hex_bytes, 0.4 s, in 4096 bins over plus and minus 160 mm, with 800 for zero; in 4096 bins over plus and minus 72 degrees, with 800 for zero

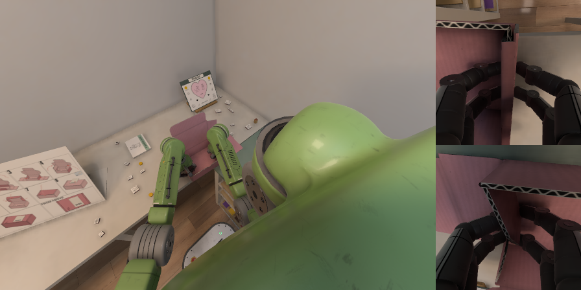R -8 711 461, -3 96 29, -76 16 -63, 0, tips 19 5 140, 18 20 146, -18 6 143, -18 -8 144. L -166 715 340, 4 99 9, -80 8 -59, 9, tips 19 14 143, 18 -11 142, -18 -11 143, -18 13 143. Base. Head -41 54. Camera 736, 0 81 58, 100 0 0

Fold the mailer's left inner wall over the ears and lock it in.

7FF8047FF800800800FFF80080080080080080080080080080080080080580E7CC8D57CD807E897F986782980075B8448007458568008A0854800800800800800
